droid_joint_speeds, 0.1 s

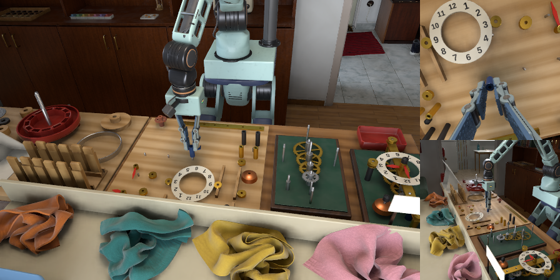R joints -8 34 -18 105 14 44 -17, 507 -57 76, -1 0 -100, -1 -100 0, 15. Torso joints 312. Base. Camera 1243 196 681, -77 -20 -61, -21 98 -6

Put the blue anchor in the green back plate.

[-0.31, -0.15, -0.01, -0.19, -0.10, 0.32, 0.36, 0.94, -0.001, 0.000, 0.000, 0.00]
